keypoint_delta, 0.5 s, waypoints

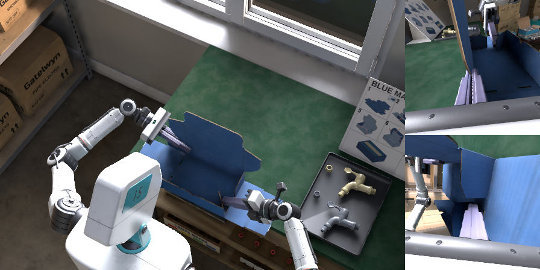R 20 1782 831, -75 52 41, 45 86 -25, 0. L -112 1753 1029, 82 34 -46, -49 0 -87, 3. Base. Camera 2549, -3 85 53, 100 3 0

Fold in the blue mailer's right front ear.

R459501487500499502500499502 L500503500502500503498500496 B500500500
